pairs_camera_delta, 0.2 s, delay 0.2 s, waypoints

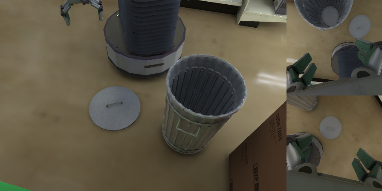R -230 -298 842, -1 56 83, -97 18 -13, 112. L 230 -397 848, -1 56 83, -97 18 -13, 112. Camera 1272, 1 -56 -83

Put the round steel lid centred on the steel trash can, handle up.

R: position x=+2 y=+9 z=+16 rotation rx=-0.3 ry=+3.2 rz=+3.9 grip=-42 | L: position x=+0 y=-4 z=+2
